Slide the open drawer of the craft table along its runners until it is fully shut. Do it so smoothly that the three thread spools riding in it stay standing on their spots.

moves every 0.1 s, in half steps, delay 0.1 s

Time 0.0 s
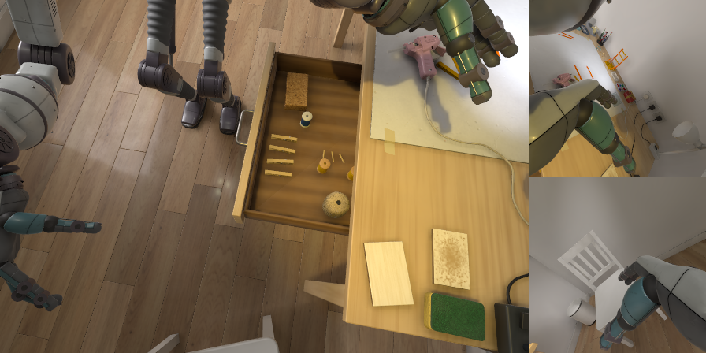C571 R414637256585541467459511409119t521486652i530630654m506630655e346670393 L579582320565532431438470427119t521513652i530370654m506370654e588510411

hold
R501502504498498501500
R506506513498496504500
R513512530493490507500
R521520551486482515500
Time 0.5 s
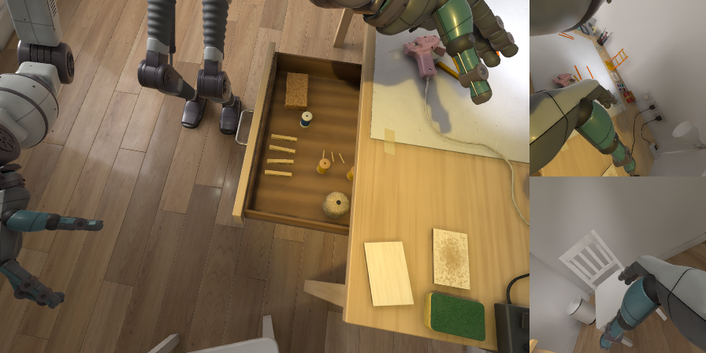C571 R415638257585542468461509408119t521486652i530630654m506630655e345670394 L579582320565532431438470427119t521513652i530370654m506370654e588510411

R526526565484476519500
R527528571482474520500
R530528572482472520500
R530532574482472520500
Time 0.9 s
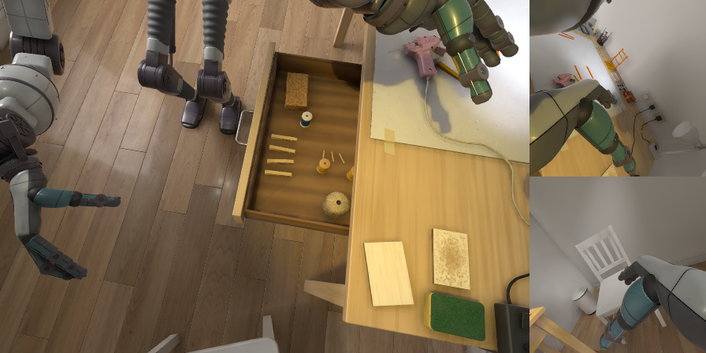C571 R420644271583550476476493403119t521486652i530630654m506630655e337670402 L579582320565532431438470427119t521513652i530370654m506370654e588510411

R528530573482472520500
R530528574482472520500
R531528573482472520500
R531530573482472520500e441474517
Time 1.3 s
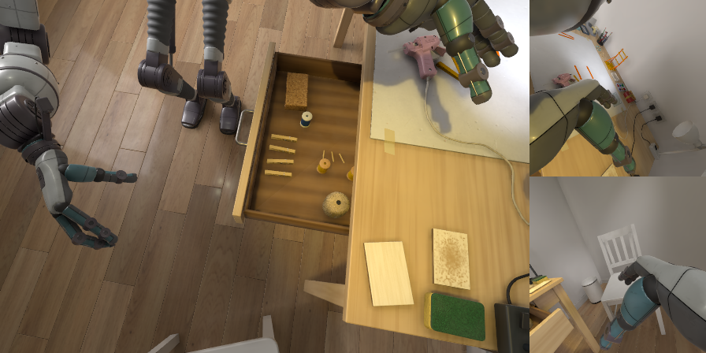C571 R426650287579560484497478403119t521486652i530630654m506630655e326668409 L579582320565532431438470427119t521513652i530370654m506370654e588510411

R530530572482472520500e443472513
R530528572482472520500
R531528573482472520500
R532528575483472521500
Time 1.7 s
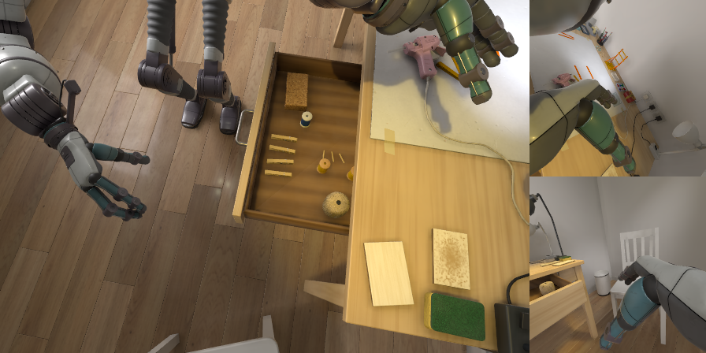C571 R432657302572569490520466408119t521486652i530630654m506630655e316664413 L579582320565532431438470427119t521513652i530370654m506370654e588510411

R532530575483472521500
R531530573482472520500
R530530574482472520500
R532528575483472521500
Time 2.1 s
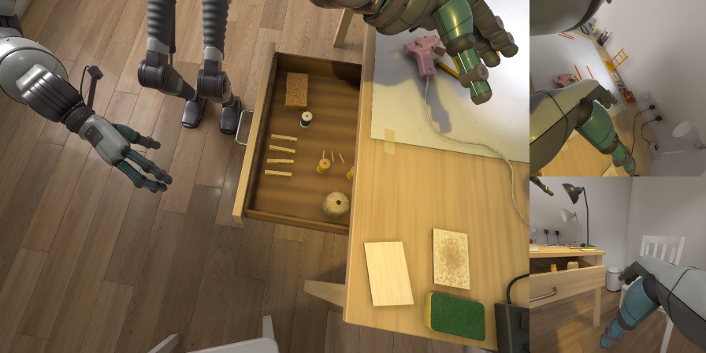C571 R438663318562578493542459419119t521486652i530630654m506630655e309660415 L579582320565532431438470427119t521513652i530370654m506370654e588510411

R532528575483472521500
R532530575483472521500
R532530575482472520500
R532530575482472520500
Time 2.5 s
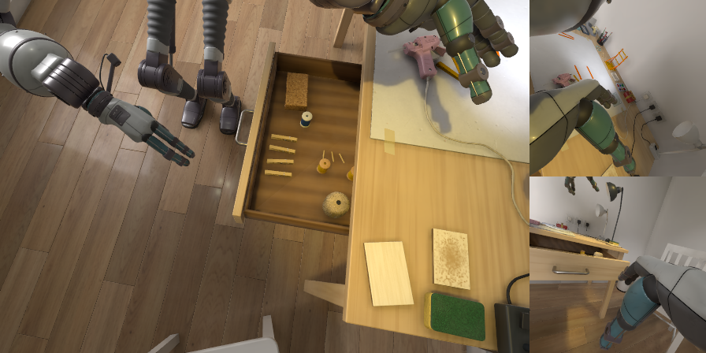C571 R445670333551586493563457435119t521486652i530630654m506630655e306657415 L579582320565532431438470427119t521513652i530370654m506370654e588510411

R532530575483472521500
R532530575483472521500
R533526569484474519500
R530524562487478516500
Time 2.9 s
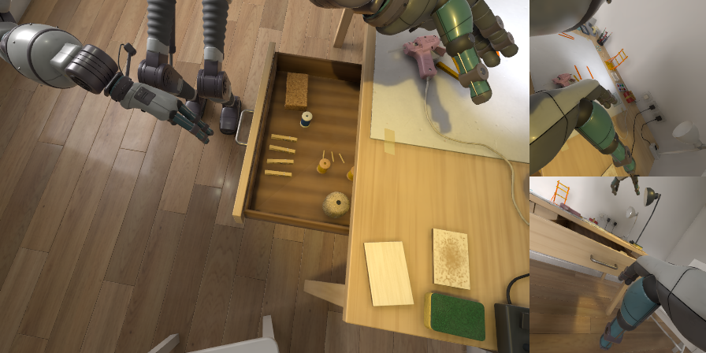C571 R451676349539591489580461454119t521486652i530630654m506630655e306657414 L579582320565532431438470427119t521513652i530370654m506370654e588510411

R523518545490484514500
R514510527496490508500
R506504513
R502502503500498500500
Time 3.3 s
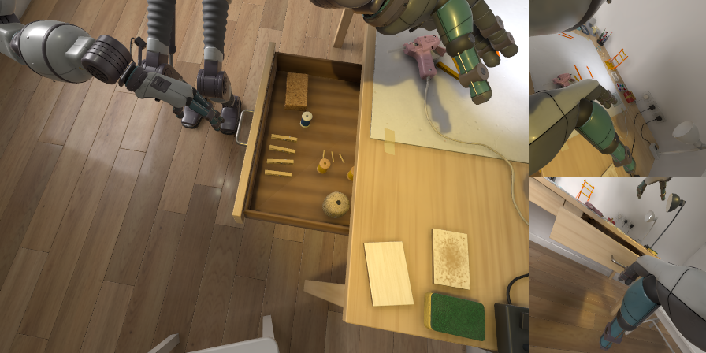C571 R455680357533594487587465465119t521486652i530630654m506630655e309659413 L579582320565532431438470427119t521513652i530370654m506370654e588510411

hold
hold
hold
R504500499
R511500498
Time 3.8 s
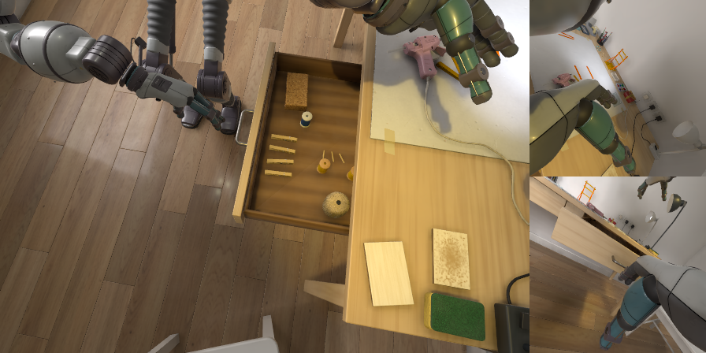C571 R455680357533594487587465466119t521486652i530630654m506630655e309659412 L579582320565532431438470427119t521513652i530370654m506370654e588510411

R519500496
R524500496
R527500496
R524500496499500498500
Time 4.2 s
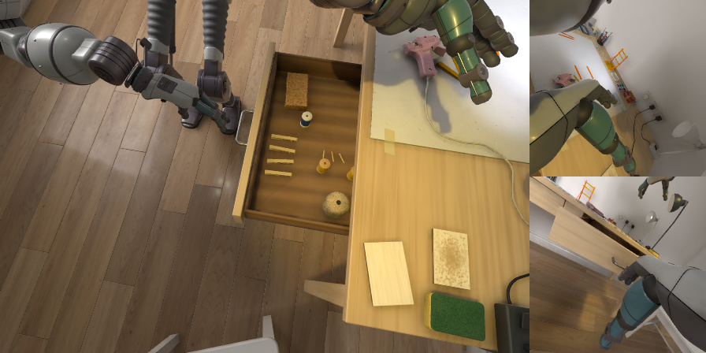C571 R459680356533594487587465466119t521486652i530630654m506630655e313661411 L579582320565532431438470427119t521513652i530370654m506370654e588510411

R525500495
R527500496
R527500496e523510487
R527500496
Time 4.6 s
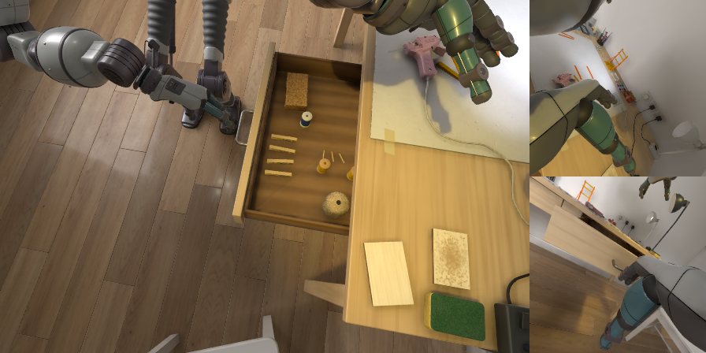C571 R464680356534593487587464466119t521486652i530630654m506630655e318664409 L579582320565532431438470427119t521513652i530370654m506370654e588510411

R528502495
R533502494
R541504493500500500500
R550504492m500505499
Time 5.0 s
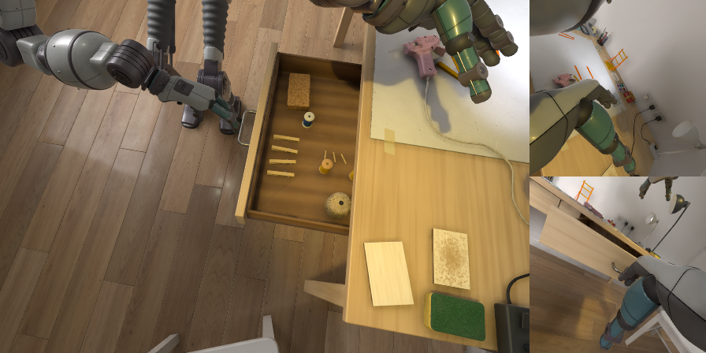C571 R470679355535593486586462466119t521486652i530628654m506626655e323666407 L579582320565532431438470427119t521513652i530370654m506370654e588510411

R556504490i500502499m500506499
R559504491501498502500m501507499
R561506490i500503499m501507499
R564504490500500500500m501508499
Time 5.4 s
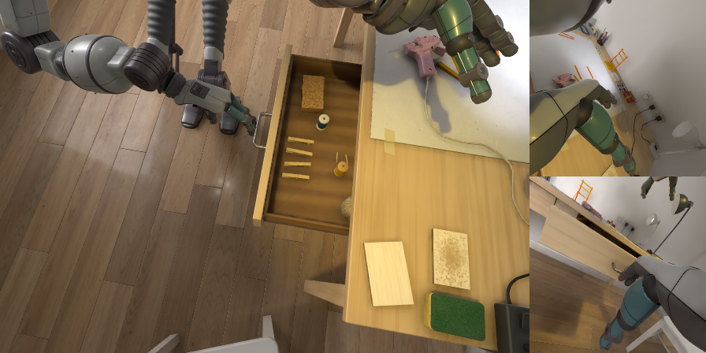C571 R480680353536592486586461466119t521486652i530628654m506627655e333670405 L579582320565532431438470427119t521513652i530370654m506370654e588510411

R565504489m501508499
R565504489
R562502488501498502500m500508498
R562502488
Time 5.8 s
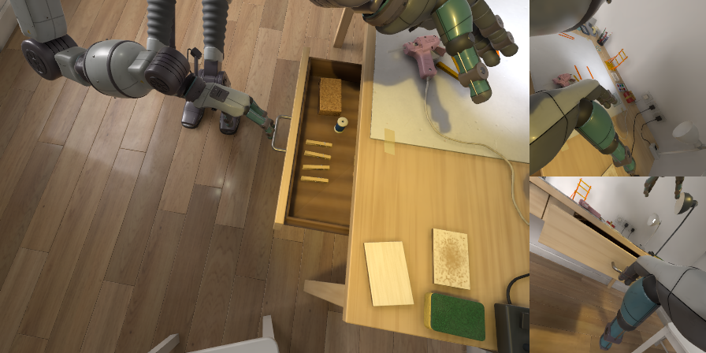C571 R493680351537592485585460466119t521486652i530630653m506629655e345673403 L579582320565532431438470427119t521513652i530370654m506370654e588510411

R562504488m500508498
R565504489e559502476
R562502488500500500500e557502477
R562502488i500499500
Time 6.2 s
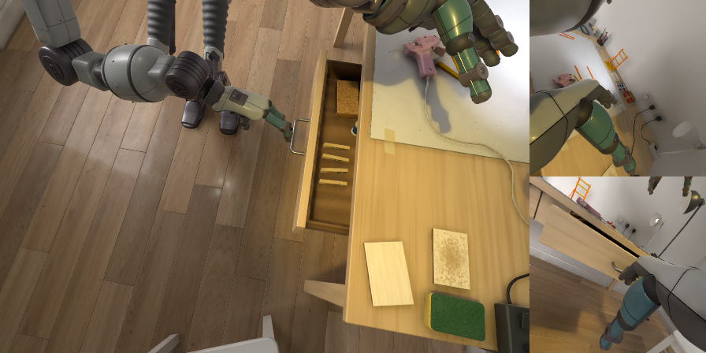C571 R505680349537592485585460466119t521486652i530631653m506629655e357675399 L579582320565532431438470427119t521513652i530370654m506370654e588510411

R562504488m499508498
R565504489500498500500
R564504487
R562502488
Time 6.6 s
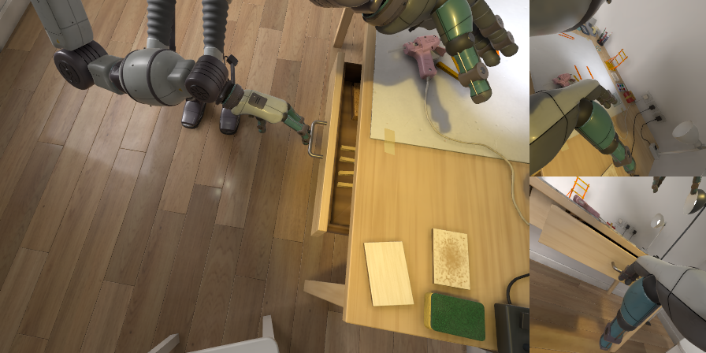C571 R517681347539591485584458466119t521486652i530630653m506630655e368676397 L579582320565532431438470427119t521513652i530370654m506370654e588510411

R560502488
R558504489
R551504489500500500500m499508498e539486468
R545502491e523478452
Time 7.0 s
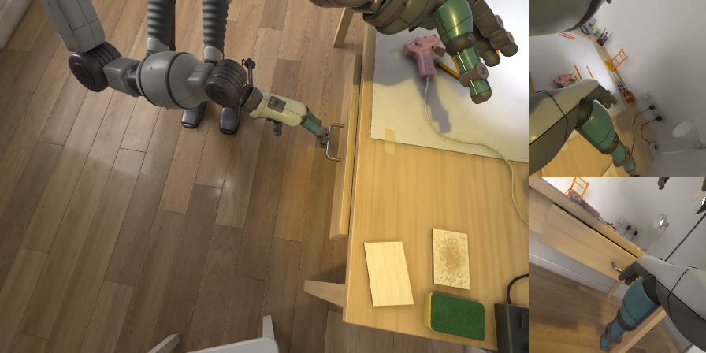C571 R528681345539591485584458467119t521486652i530630653m506630654e379675395 L579582320565532431438470427119t521513652i530370654m506370654e588510411

R538502491m499508499e517476451
R532502493e519480460
R525502495e515482465
R520502494e511484470
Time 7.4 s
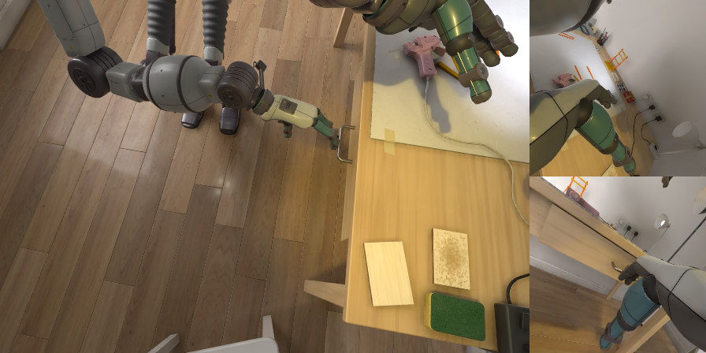C571 R534681344540590484584457467119t521486652i530630653m506630655e382671387 L579582320565532431438470427119t521513652i530370654m506370654e588510411

Re507488478
R507502495
hold
hold
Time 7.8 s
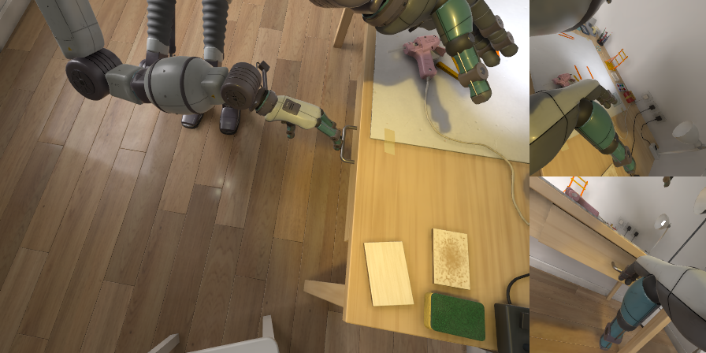C571 R536681344540590484584457467119t521486652i530630653m506630655e383670384 L579582320565532431438470427119t521513652i530370654m506370654e588510411

R507502495
R511502495e507488478
R514502495e506484469
R515502494e507482468
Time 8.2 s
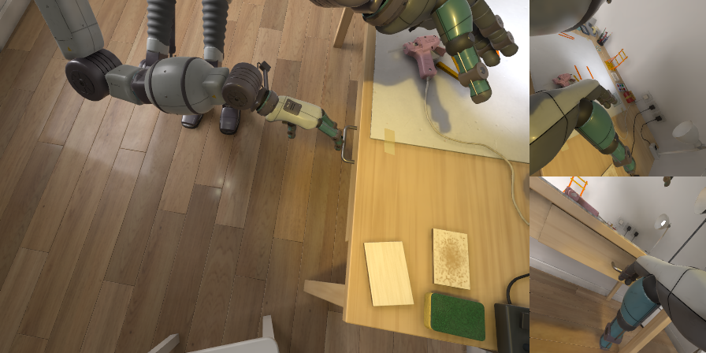C571 R537681343540590484584457467119t521486652i530630653m506630655e383669383 L579582320565532431438470427119t521513652i530370654m506370654e588510411

R517502496m500508498e508482470
R517502496e509480467
R517502496e510480469
R515502494e510480469
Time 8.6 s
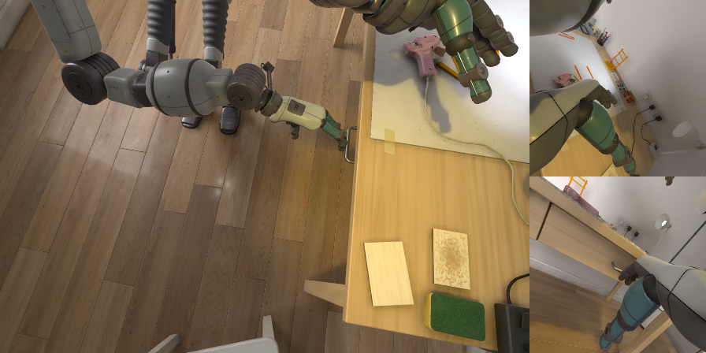C571 R539681343540590484584457467119t521486652i530629653m506629655e384666378 L579582320565532431438470427119t521513652i530370654m506370654e588510411

R518502495i500500501e512478468
R502502499500500500500m499512497e500500500
R500504500502498503500i500504499e502502503
Rm500513497e507496495
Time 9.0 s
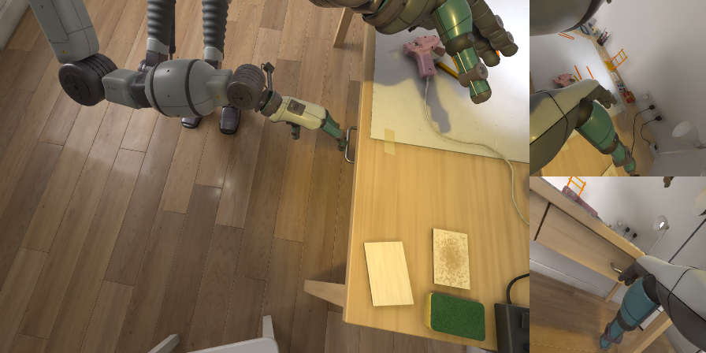C571 R539681343542589483583455466119t521486652i530628654m505630654e383665376 L579582320565532431438470427119t521513652i530370654m506370654e588510411

hold
hold
hold
R496500498501498504500e496486476
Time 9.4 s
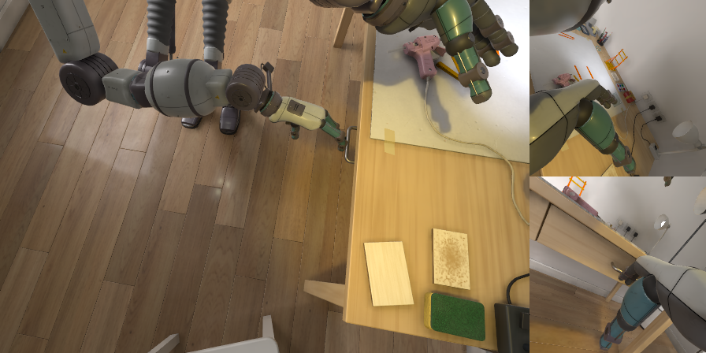C571 R539681343541590484583456466119t521486652i530630653m505630654e383666377 L579582320565532431438470427119t521513652i530370654m506370654e588509411

R481500501m501511498e479480466
R457496505e452476463
R432492511i500499500m501502500e431484477
R419484512501500502500m500493502e421492491
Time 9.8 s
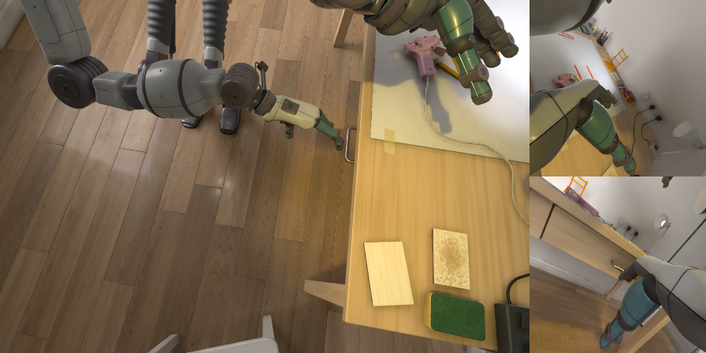C571 R533681344540590484584457467119t521486652i530630653m506640652e378663372 L579582320565532431438470427119t521513652i530370654m506370654e588510411

R419478512m500491502
R428472511i500501500m500492501
R438472512
R457478508
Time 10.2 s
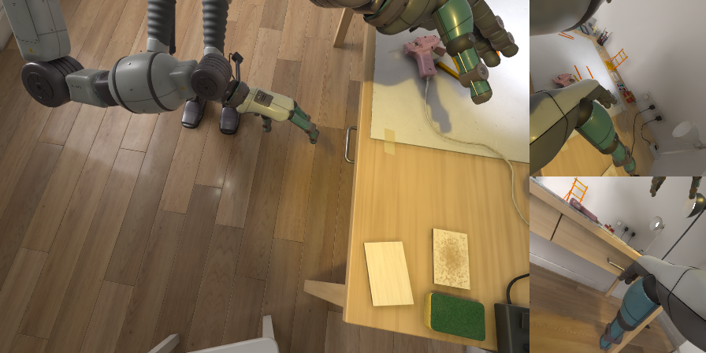C571 R517676346540590484584457467119t521486652i530630653m506631654e363662372 L579582320565532431438470427119t521513652i530370654m506370654e588510411

R476488504
R493496500
hold
R500498500
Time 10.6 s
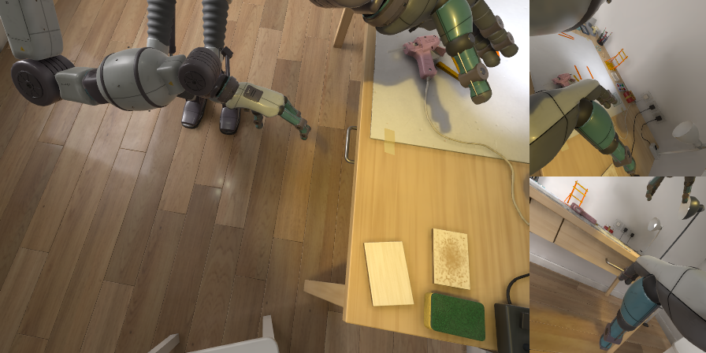C571 R513673347539591484584458467119t521486652i530630653m506631654e357661372 L579582320565532431438470427119t521513652i530370654m506370654e588510411

hold
hold
hold
hold
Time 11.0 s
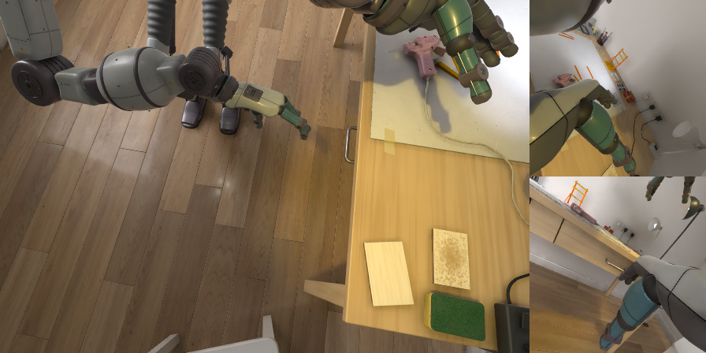C571 R513673347539591484584458467119t521486652i530630653m506631654e357661372 L579582320565532431438470427119t521513652i530370654m506370654e588510411

hold
hold
hold
hold
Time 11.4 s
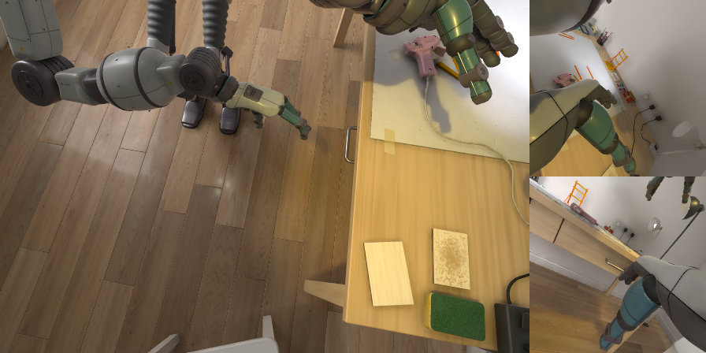C571 R513673347539591484584458467119t521486652i530630653m506631654e357661372 L579582320565532431438470427119t521513652i530370654m506370654e588510411

hold
hold
hold
hold
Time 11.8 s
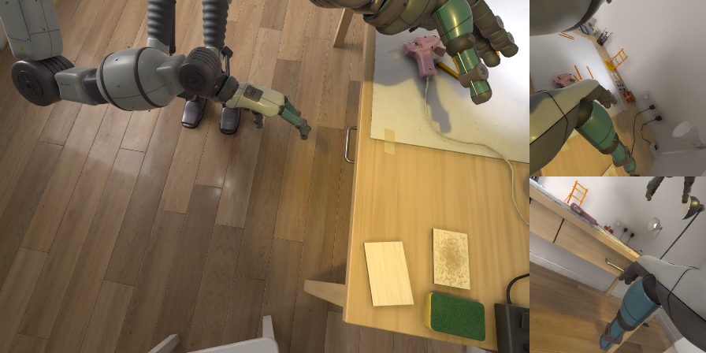C571 R513673347539591484584458467119t521486652i530630653m506631654e357661372 L579582320565532431438470427119t521513652i530370654m506370654e588510411

done
